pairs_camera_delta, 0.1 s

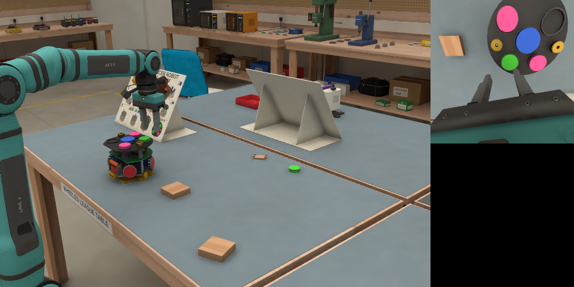R -223 -57 1627, 4 94 35, -80 -18 57, 46. Base. Camera 670, -4 -94 -34

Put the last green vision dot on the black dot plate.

position x=+77 y=+1 z=-1 rotation rx=-0.1 ry=+0.4 rz=+0.1 | base forward=+0 left=+0 turn_left=+0.0
